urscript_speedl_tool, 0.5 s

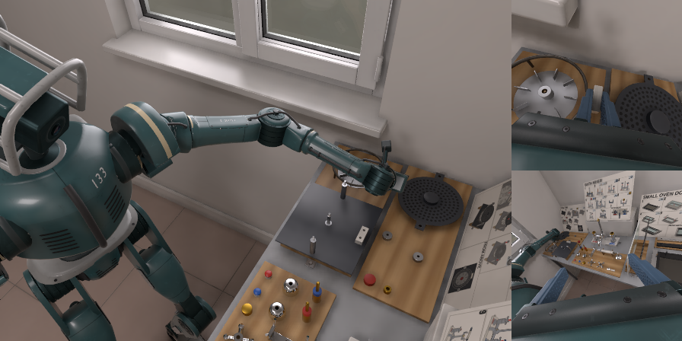R -433 536 223, 88 47 8, 4 10 -99, 110. L 329 941 825, 37 66 65, 87 0 -50, 16. Base. Camera 994, -4 74 68, 100 6 0

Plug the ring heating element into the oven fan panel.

speedl(in_tool([0.000, 0.000, 0.000, 0.00, 0.00, 0.00]), a=5) # right
rq_move(0) # right
speedl(in_tool([0.063, 0.002, -0.139, 0.00, -0.02, 0.00]), a=5) # left
rq_move(255) # left
set_base([0.000, 0.000, 0.000])
